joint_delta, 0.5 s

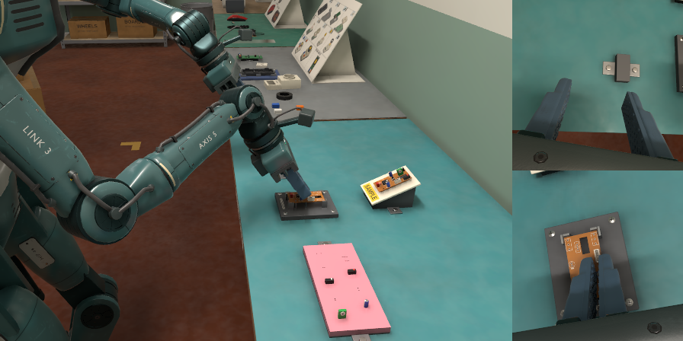R joints 26 1 -36 86 -7 -82 -136, 550 -61 48, 55 -7 -83, -13 -99 -1, 5. L joints 63 53 -82 116 -140 62 56, 501 170 133, 57 -17 -81, -28 -96 1, 50. Torso joints 451. Base. Camera 279 -791 494, 21 86 -46, 97 -23 1

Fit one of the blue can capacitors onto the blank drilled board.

R497502499493499508502495 L500500500499500500500500 B500500500
